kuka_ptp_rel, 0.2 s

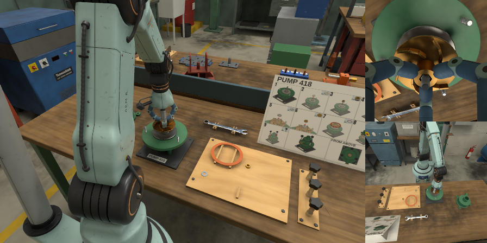R joints -16 10 119 -3 43 -16, 373 105 131, 0 0 -100, 82 57 0, 20, tips 0 -19 132, 15 9 132, -15 8 132. Torso joints 273. Base. Camera -199 -261 653, 71 35 -61, 43 -90 -2

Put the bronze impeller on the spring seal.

PTP_REL {A1 -0.03, A2 -0.01, A3 -0.08, A4 0.00, A5 0.09, A6 0.02}
GRIP(24.8)
SET_thumb({thumb_x 0.0, thumb_y -7.6, thumb_z 2.1})
SET_index({index_x 9.1, index_y 5.8, index_z 4.1})
SET_middle({middle_x -8.8, middle_y 4.8, middle_z 4.1})
